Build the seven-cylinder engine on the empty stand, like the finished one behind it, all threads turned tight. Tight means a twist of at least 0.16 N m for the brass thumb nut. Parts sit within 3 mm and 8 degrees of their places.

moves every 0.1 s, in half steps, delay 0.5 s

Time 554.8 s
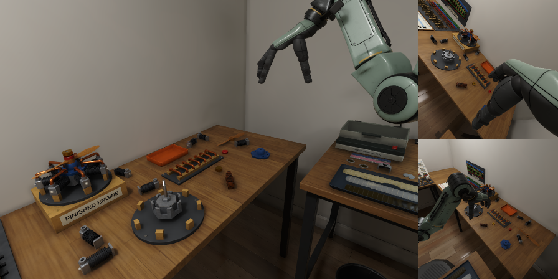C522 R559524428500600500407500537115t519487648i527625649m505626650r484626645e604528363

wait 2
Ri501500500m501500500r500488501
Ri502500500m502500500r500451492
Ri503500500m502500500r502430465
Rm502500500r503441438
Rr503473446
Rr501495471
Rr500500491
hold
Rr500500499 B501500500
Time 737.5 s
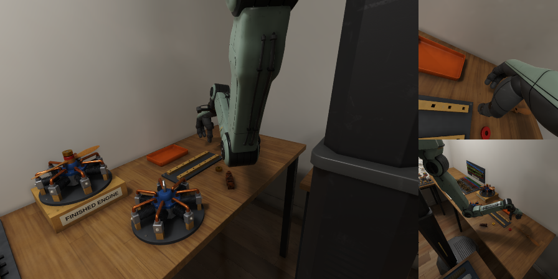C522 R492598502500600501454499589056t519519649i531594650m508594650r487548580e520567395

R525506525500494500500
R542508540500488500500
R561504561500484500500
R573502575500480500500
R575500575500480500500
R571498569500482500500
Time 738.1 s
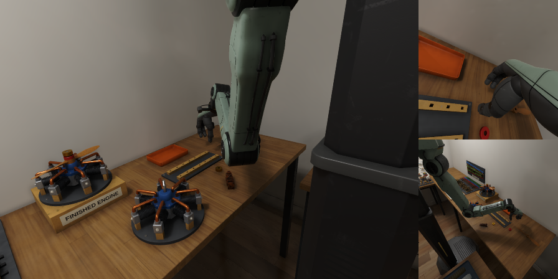C522 R493599503500600501453499588056t519519649i531594650m508594650r487548580e520567396

R565498563500484500500
R556500556500486500500
R550504548500488500500
R538518538502490498500
R527534527502494498500
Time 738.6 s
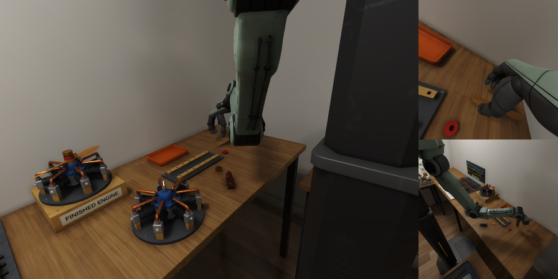C522 R509600519500600500439500580056t519519649i531594650m508594650r487548580e527558414

R513532513
R504520504502498500500
R500512500
R500506500
hold
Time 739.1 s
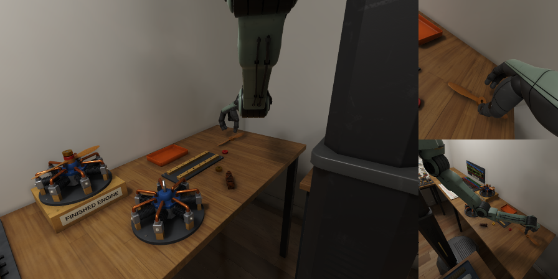C522 R524602534500600500429500571056t519519649i531594650m508594650r487548580e536541432

hold
hold
R500506498t500505500i500498500m500498500
R500512498t500507500i500495500m500495500
R500520498
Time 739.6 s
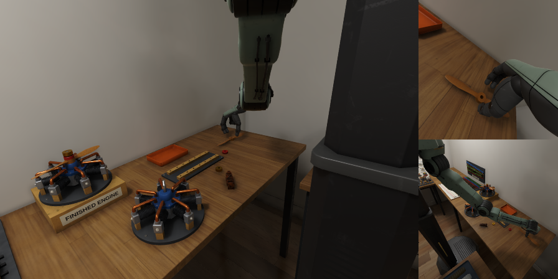C522 R526607536500600500428500569056t519519649i531594650m508594650r487548580e537537435

R500522500t500504500i500495500m500496500
R500522500t500504500i500496500m500496500
R500518500i500496500m500496500
R500514498t500504500i500496500m500496500
R500508498t500504500i500496500m500496500
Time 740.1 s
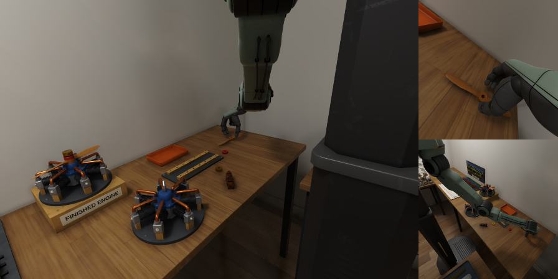C522 R526609536500600500428500569048t519524649i531591650m508591650r487548580e537537435

R500504500t500504500i500496500m500496500
Rt500504500i500496500m500496500
R498502500t500505500i500496500m500496500
Rt500505500i500496500m500496500
Rt500505499i500496500m500496500
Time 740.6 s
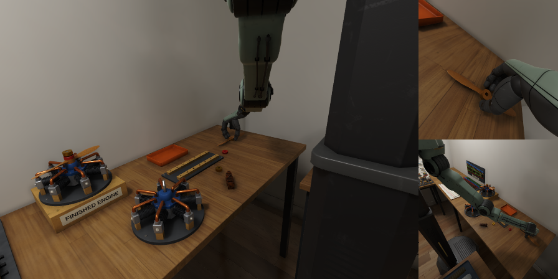C522 R526614536500600500428500569036t520529649i531584650m508585649r487548580e538536436

Rt500506499i500496500m500496500
Rt500501500i500495500m500496500
Rt500505499i500498499m500498499
Rt501515496i499495498m500495498r500500497
R500494500t502524492i498491497m499491496r500500496
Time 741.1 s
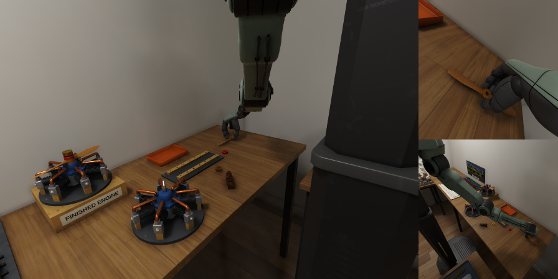C522 R526614536500600500428500569026t520533649i531578650m508578650r487548580e538535436

R500482498t503525492i498490497m499490496
R494460494t502524492i498488496m499488495r500500496
R489440488m500488495
R481432481r500500497
R471434469498498500500r500501497
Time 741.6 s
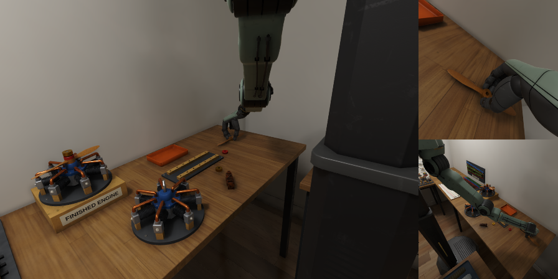C522 R526614536500600500428500569021t520536648i531576650m508576650r487548578e538535436

R462438464498496500500
R458438462498496500500r500501497
R450436452498496500500
R441432442498494500500r500501497
R433432435498494500500
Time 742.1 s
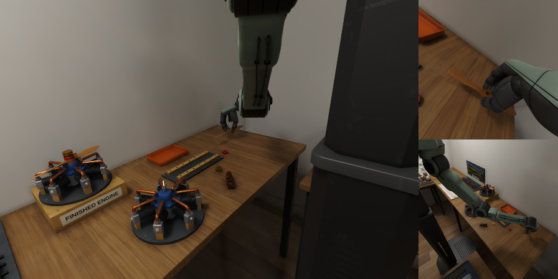C522 R523600533500600501428500569020t520537648i530576649m508576649r487548573e536542431

R421438421498494500500
R410450410498492500500r499502499
R406472406498490500500
R404492404496492502500
R404500404496492502500
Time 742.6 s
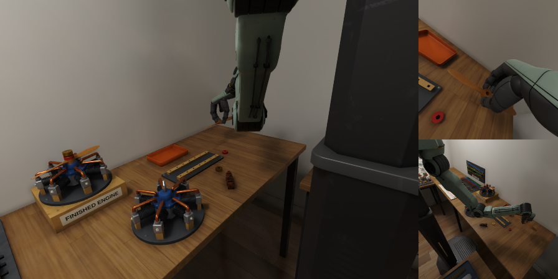C522 R510582519501600501425500566020t520537648i530576649m508576649r487550568e530551422

R404500406498492500500
R404502406498492500500
R404502406498490502500
R406500406498490502500
R406500406498492500500
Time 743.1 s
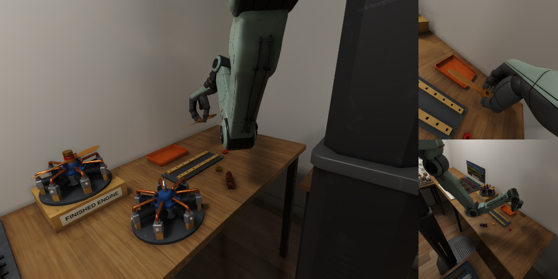C522 R485573494500600501421500561020t520537648i530576649m508576649r486552567e520561409

R406500404498492500500
R406500406498492502500
R408500406498492502500
R408500406498492502500
R408500410500492502500
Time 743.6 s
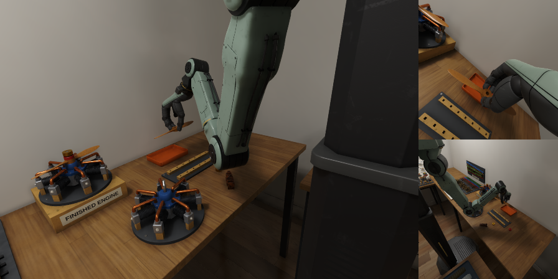C522 R459573468501600501416500555020t519537648i530576649m508576649r486552567e511568393

R414502416500492500500
R431500429498494500500
R448500446498496502500
R469500469
R485500487
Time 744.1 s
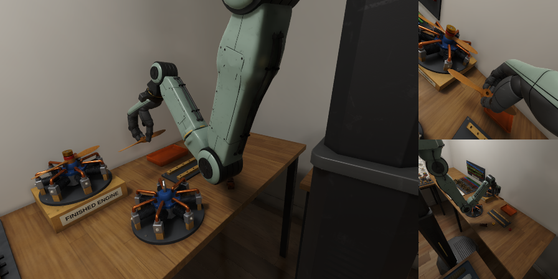C522 R433573442501600500413500549020t519537648i530576649m508576649r486552567e505570381

R496500496
hold
hold
hold
B497500500
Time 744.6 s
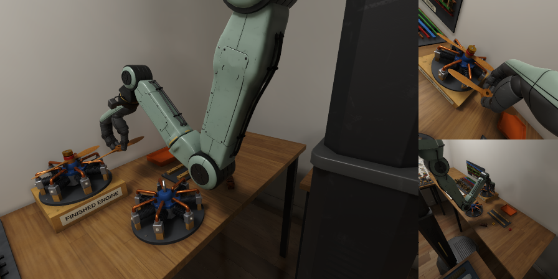C522 R418573426501600500411500545020t519537648i530576649m508576649r486552567e499570376

B489500500
B477500500
B466500500
B458500500
B451500501
B446500501
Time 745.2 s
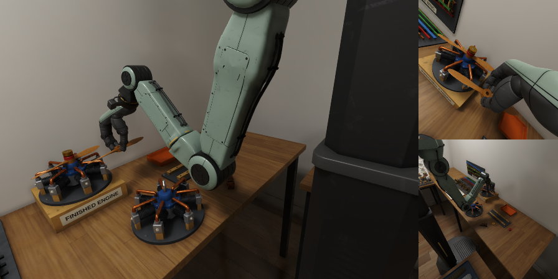C522 R418574426500600500411500545020t519537648i530576649m508576649r486552567e499570376

B444500501
B445500500
B447500500
B452500500
B460500501
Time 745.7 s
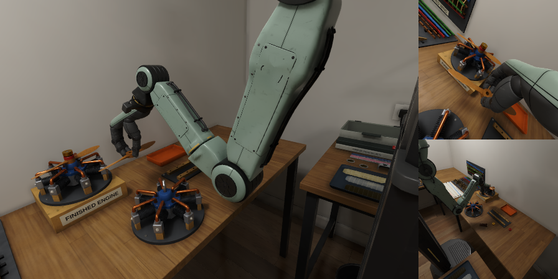C522 R435574411500600500411500545020t519537648i530576649m508576649r486552567e514570363

B469500500
B479500500
B490500500
hold
hold
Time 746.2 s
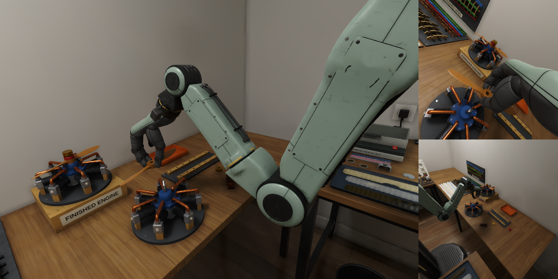C522 R457573392500600500411500545020t519537648i530576649m508576649r486552567e537570343

hold
hold
hold
hold
hold
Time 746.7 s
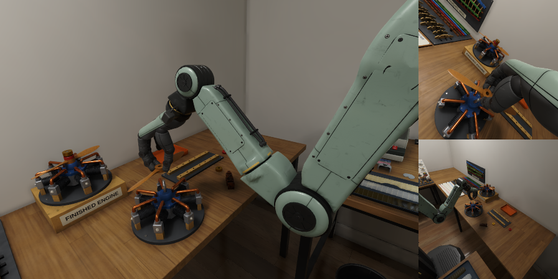C522 R462574387500600500411500545020t519537648i530576649m508576649r486552567e544570337

R500508500
R502514500
R504520500
R504522500
R502520502
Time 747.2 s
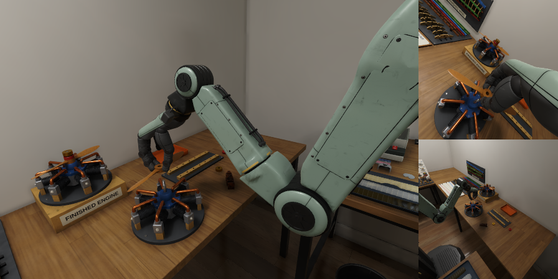C522 R462574387500600500411500545020t519537648i530576649m508576649r486552567e544570337

R500514500
R500508500
R500506500
hold
hold
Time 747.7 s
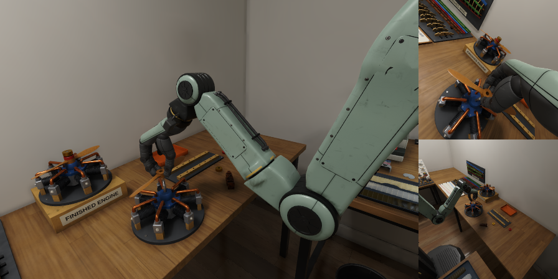C522 R463578387500600500411500545020t519537648i530576649m508576649r486552567e546571335

R500500500
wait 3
R504498498502490502500t502523493m499487495
R508498496504482504500
R506502498
R502508498500496500500
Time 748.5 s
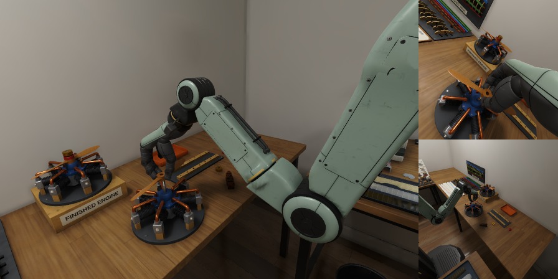C522 R463580387500600500411500545020t519537648i530576649m508576649r486552567e548572334

R500510500
R500512500
R500514500
R500516500
R500522500
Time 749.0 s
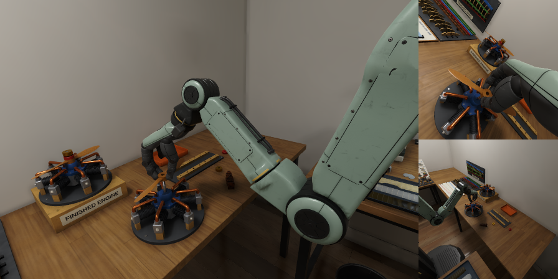C522 R464581387498600502407498537020t519536648i530575649m507576649r486552567e549572334

R500528500
R500528500
R500524500
R500518500
R500512500
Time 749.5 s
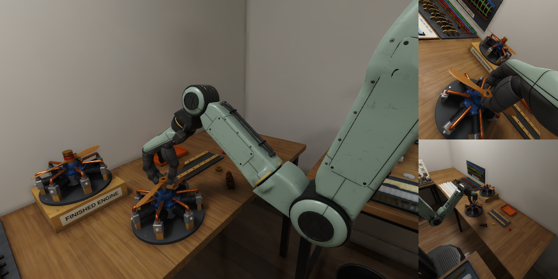C522 R464585387499600501407498537020t519536648i530575649m507576649r486552567e551572333

R500506500
hold
hold
R500502500t500512497i500494499m500494498
R500500500t500501500i500500501m500499500
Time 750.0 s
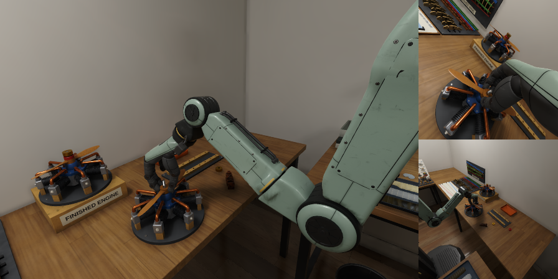C522 R464591387499600501407498537020t519536648i530575649m507576649r486552567e553573331

Rt500499500i500501500m500501500
hold
Rt500500499i500501499m500501499
Rt500499500i500501500m500501500
R500498500t500495500i500505500m500505500r500500501
R500496500t500491500i500509500m500510500r500498505
R500490500m501508500r501497508
R500484500r501497508
R500480500t500499500r500499506
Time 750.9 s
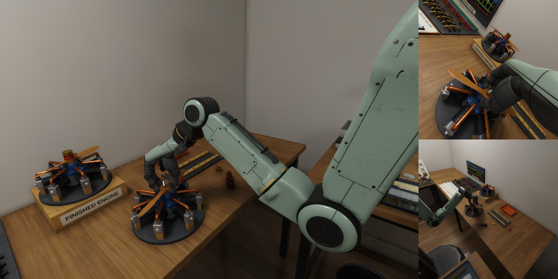C522 R464591387499600501407498537024t519534648i531577649m507578649r486552567e553573330

R500482500r500499504
R500488500r500500503
R500494500
hold
hold
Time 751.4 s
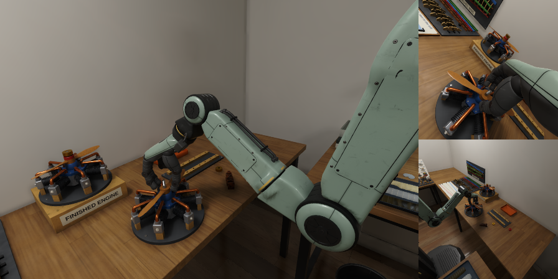C522 R464589387499600502407498537042t519525648i531586649m508587649r487549576e553573331

hold
Rt500499500i500502501m500499500
Rt500491502i498512503m499490496
Rt500478502i495525502m498474476
Rt501472501i494531499m499468452
Rt500472497i493525496m501478453
Ri493513496
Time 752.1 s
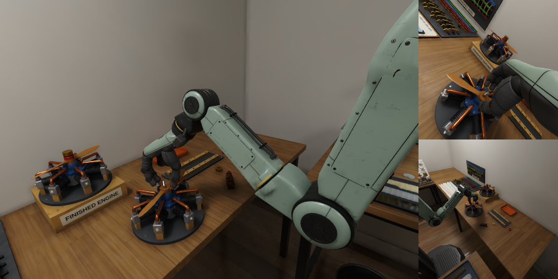C522 R464586387499600501407498537042t519525648i531586650m508587649r487549579e552573332

Rm501500487
Rt500497499i498503499m500500494
Rm500501496
hold
hold
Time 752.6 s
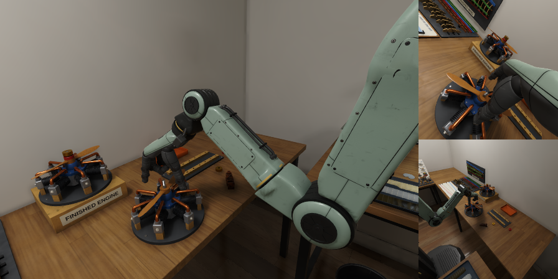C522 R464586387499600501407498537076t519492649i523622650m507552599r487549579e552573332

hold
R502500504t500507502i500498501
R507502512500502500500t500510501i500494501
R515502533500506500500t500513501i500491501
R526502557500508500500t500511500i500490501
R538502582500510500500t500510500i500491500
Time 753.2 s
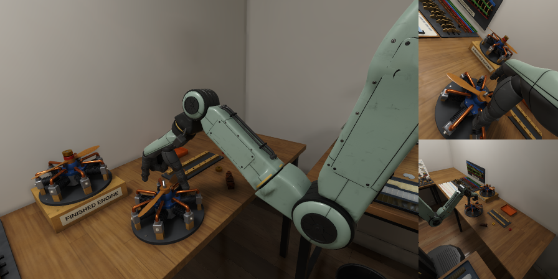C522 R464586387499600501407498537082t519487647i520624649m508553590r487549579e552573332

R546502602500514500500t500510500i500490500
R553500612500516500500t500509496i499490499
R555498614500516500500t501510489i500490493
R555498614500516500500t502510484i501490488
R555500616502516498500i502491484
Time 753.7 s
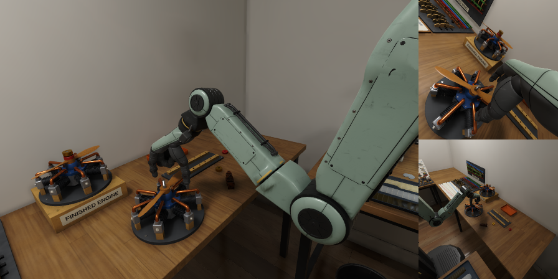C522 R468587396499600501409498541061t519503649i520613650m508553590r487549579e552572334

R555500618502516498500t501506490i502491487
R553500618502518498500t501507495i501496493
R553500616502518500500i501496498
R553500616502516500500t500502499
R555502616502516498500
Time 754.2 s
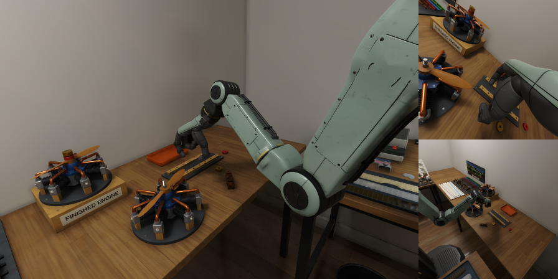C522 R483587427498600500416499554035t521519636i520595640m508553590r487549579e551569347

R553506614502516498500
R549522606502516500500t500501500
R546536598502516500500
R540548584502512500500
R529558569502510500500
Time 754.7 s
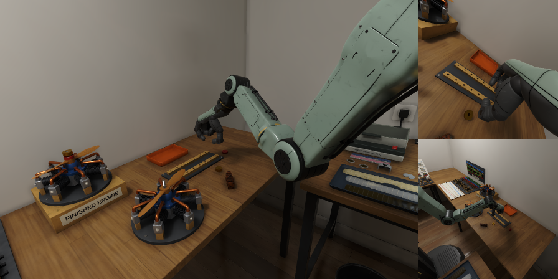C522 R498587460499600500425499567024t522526629i522586631m508553590r487549579e551561366

R524564557504508500500
R518564541504506500500
R511564528502504498500
R503546514
R498524504504502500500
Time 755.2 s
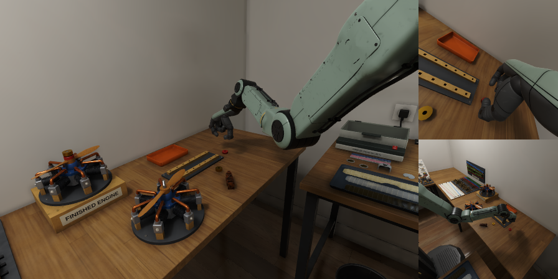C522 R511597487499600499435500576023t522527629i522586631m508553590r487549579e554550383

R496510498
hold
hold
R498502500
hold
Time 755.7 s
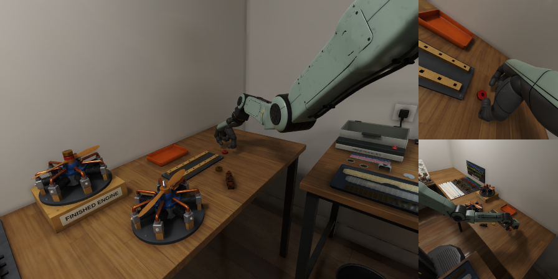C522 R515611496500600499438501579023t522527629i522586631m508553590r487549579e554541392

hold
R500506498
R500512498
R500518500
R500520502
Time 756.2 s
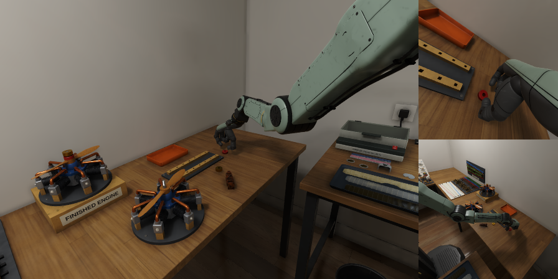C522 R515612496500600500439499579023t522527629i522586631m508553590r487549579e554542391

R500522500
R500518500
R500514498
R500508500
hold
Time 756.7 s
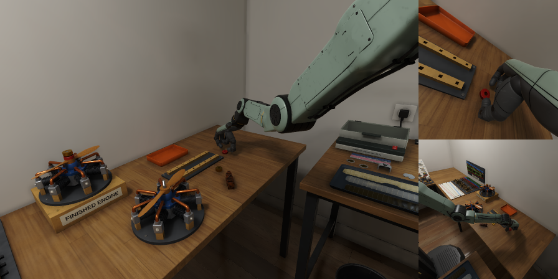C522 R515616496500600500438500579023t522527629i522586631m508553590r487549579e554542392

R500502500
hold
hold
R500504498t500503500i500497500
Rt500504500i500495500
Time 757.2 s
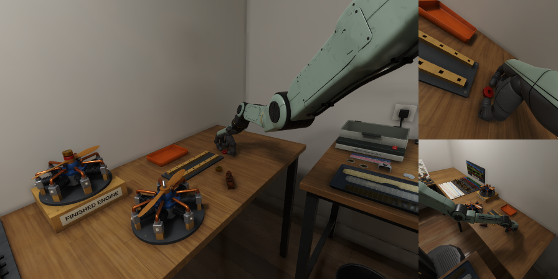C522 R515619496500600500439499579023t522527629i523586630m508553590r487549579e554540393

R500506498498500498500t500504500
Rt500503500i500495501
Ri500496501
Rt500502500i500496501
Rt500502500i500495500
Rt500499499i500499499
Rt500501499i500498499m500500498r500500498
Rt501504498i501496498m500499496r500500496
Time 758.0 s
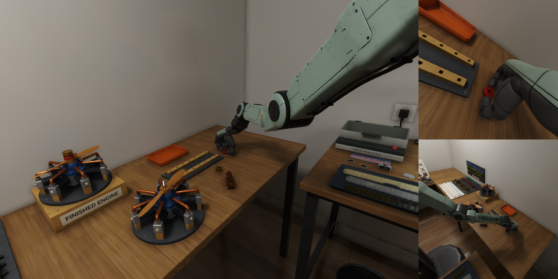C522 R515619496500600500439500579016t522531629i523581630m508553590r487549579e554540394

R500502500
R500494500t501505498i501495499m500500496r500500497
R500482498m500500496r500500497
R496458492i501494499m500500496r500500497
R493438484t500504499m500500496r500501497
R489432474500498500500m501500496r500501497
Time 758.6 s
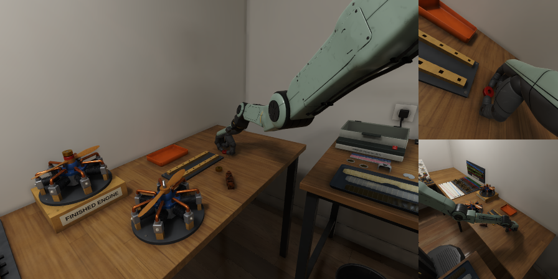C522 R515620496500600500439500579013t522533628i523578629m508553588r487549577e554540394

R482436463
R478440457m500500497r500501497
R478442453498498500500
R471440441m500501498r500501498
R465438429498498500500
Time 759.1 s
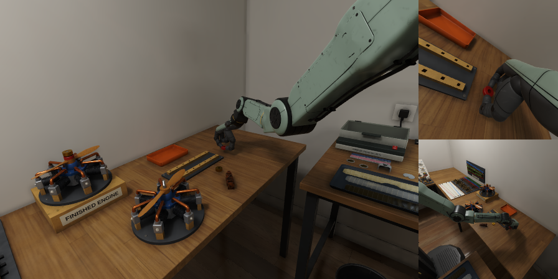C522 R514611494500600500439500579011t523534628i524578631m508552581r487549572e554544389

R460438420498496500500
R454450406
R445466388498496500500
R441482376498496500500
R440494374498496500500
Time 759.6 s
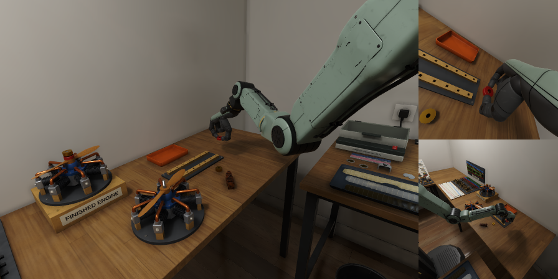C522 R508594481500600501437500578012t523534628i524578631m508553577r487551568e553553379

R440500374496496500500
R439500377496496500500
R439500377498496500500
R440502374498494500500
R440502374
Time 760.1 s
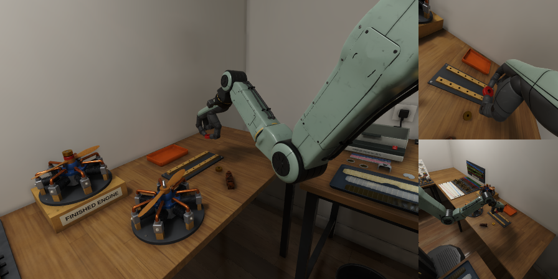C522 R495582454500600501435499576012t523534628i524578631m508553576r487551568e549563362

R441502376498496500500
R445500386498496500500
R452500400498496500500
R463506428
R478512455498498500500
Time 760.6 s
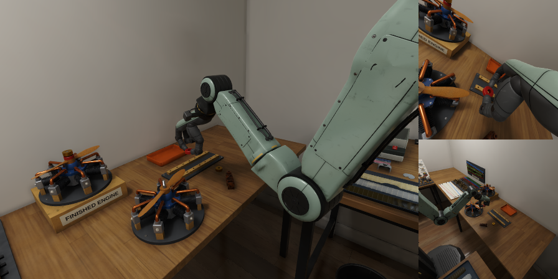C522 R479582419500600501432499574012t523534628i524578631m508553576r487551568e549570343

R489514478
R496514494
R500512500
R500506500
Ri501493497m500501499r500501499
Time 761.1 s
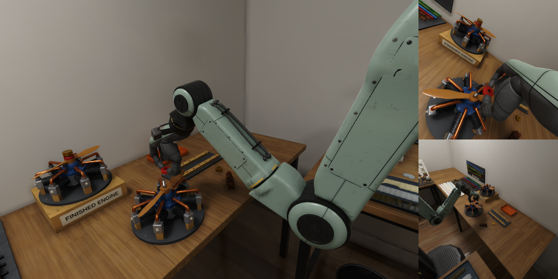C522 R465582390500600501431499572012t523534628i524578631m508553576r487551568e549572331

hold
hold
R502504502502500502500
R502506502506500504500
R500508500
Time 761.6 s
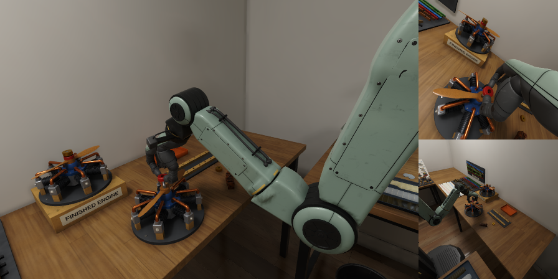C522 R464586388500600500430500572012t523534628i524578631m508553576r487551568e550573330

R500510500
R500516500
R500522500
R500522498
R500520500
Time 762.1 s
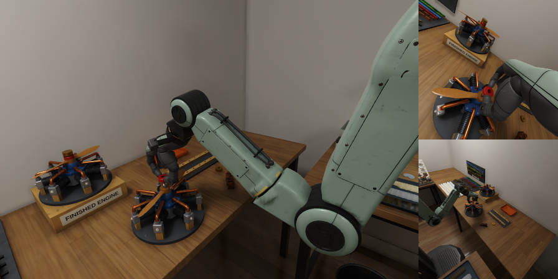C522 R464586388499600502430497572012t523534628i524577630m508554576r486552567e552573328

R500514500
R500510500
hold
hold
Rt499503500i500495498
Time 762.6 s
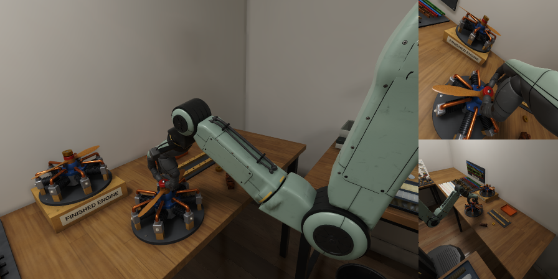C522 R464591388498600503430497572012t523534628i524577630m508554576r486552567e554574327

R500500500t500501500i500498500
Rt500499500i501500500
Ri500501500
Rt500499499
R500500500t500499500i500501500
R500496500t500496501i500503500
R500492500t500492501i499508499m500499504r500498504
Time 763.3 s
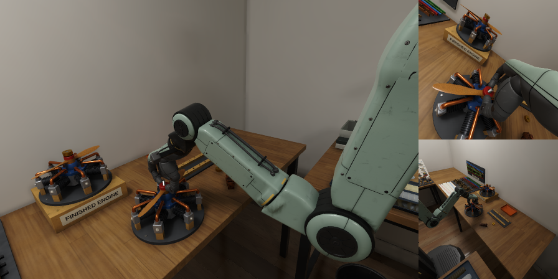C522 R464593388498600503430497572013t523534629i523578631m508554576r486552567e555574326

R500480500t500492500i499508499m500498508r500497507
R500468500t499496500i499505500m500498509r500497508
R500462500m500500507r500499507
R498464500m499500506r500500505
R500476500r500500504
